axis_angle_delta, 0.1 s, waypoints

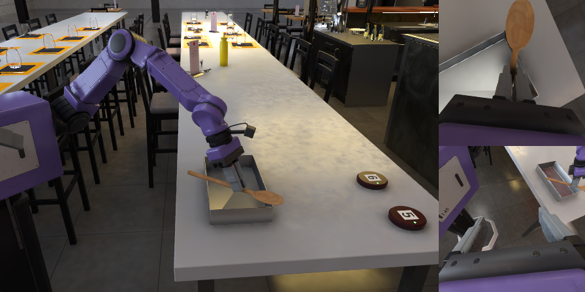R 387 -68 309, -24 77 -60, 85 46 26, 94. L 629 392 100, 43 6 -90, 12 -99 -1, 10. Camera 1109 -267 601, -58 70 -43, 77 64 0

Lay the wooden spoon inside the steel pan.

right position: 0.0 0.0 0.0; rotation: -0.92 -0.38 -0.11 0.1
left position: -2.7 3.2 -0.1; rotation: 0.00 0.01 -1.00 12.5; gripper: 0.0
